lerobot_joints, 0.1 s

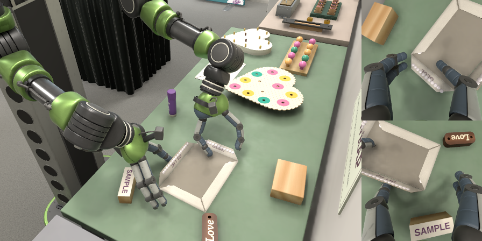R joints 21 -15 103 44 -87 39, 450 -248 32, 56 2 -83, 24 -96 14, 126, tips 0 -75 146, 12 74 146, -12 73 146. L joints -25 17 67 38 -83 28, 556 -99 30, 44 -41 -80, -88 -39 -28, 59, tips 0 39 145, 12 -37 146, -12 -37 147. Torso joints 747. Base. Camera 673 -654 601, -30 70 -65, 93 36 -3
{"right_j1.pos": 20.8, "right_j2.pos": -15.0, "right_j3.pos": 103.0, "right_j4.pos": 43.7, "right_j5.pos": -87.0, "right_j6.pos": 38.6, "right_grip.pos": 100, "right_thumb_x.pos": 0.0, "right_thumb_y.pos": -74.8, "right_thumb_z.pos": 145.5, "right_index_x.pos": 11.5, "right_index_y.pos": 73.6, "right_index_z.pos": 146.4, "right_middle_x.pos": -11.5, "right_middle_y.pos": 73.2, "right_middle_z.pos": 146.4, "left_j1.pos": -24.6, "left_j2.pos": 16.9, "left_j3.pos": 67.2, "left_j4.pos": 37.5, "left_j5.pos": -83.5, "left_j6.pos": 27.9, "left_grip.pos": 47, "left_thumb_x.pos": 0.0, "left_thumb_y.pos": 39.2, "left_thumb_z.pos": 145.4, "left_index_x.pos": 11.5, "left_index_y.pos": -37.4, "left_index_z.pos": 146.4, "left_middle_x.pos": -11.5, "left_middle_y.pos": -37.4, "left_middle_z.pos": 146.7, "t1.pos": 747.0, "forward.pos": 0.0, "left.pos": 0.0, "turn_left.pos": 0.0}

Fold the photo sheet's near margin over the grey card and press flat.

{"right_j1.pos": 20.0, "right_j2.pos": -11.6, "right_j3.pos": 100.2, "right_j4.pos": 43.6, "right_j5.pos": -86.8, "right_j6.pos": 39.7, "right_grip.pos": 100, "right_thumb_x.pos": 0.0, "right_thumb_y.pos": -73.6, "right_thumb_z.pos": 146.1, "right_index_x.pos": 11.5, "right_index_y.pos": 73.7, "right_index_z.pos": 146.3, "right_middle_x.pos": -11.5, "right_middle_y.pos": 74.1, "right_middle_z.pos": 146.5, "left_j1.pos": -24.9, "left_j2.pos": 16.9, "left_j3.pos": 66.6, "left_j4.pos": 37.0, "left_j5.pos": -82.9, "left_j6.pos": 27.8, "left_grip.pos": 51, "left_thumb_x.pos": 0.0, "left_thumb_y.pos": 43.4, "left_thumb_z.pos": 146.2, "left_index_x.pos": 11.5, "left_index_y.pos": -37.8, "left_index_z.pos": 146.4, "left_middle_x.pos": -11.5, "left_middle_y.pos": -37.7, "left_middle_z.pos": 146.8, "t1.pos": 746.7, "forward.pos": 0.1, "left.pos": 0.0, "turn_left.pos": 0.0}
